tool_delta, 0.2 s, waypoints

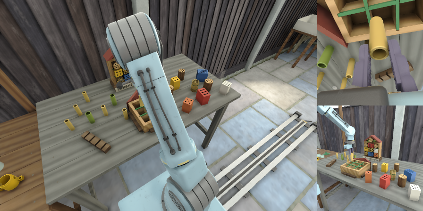R -98 544 578, 0 100 1, 54 0 -84, 22. Base. Camera 716, 0 74 67, 100 0 0

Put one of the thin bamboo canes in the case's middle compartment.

R526519505500500500490
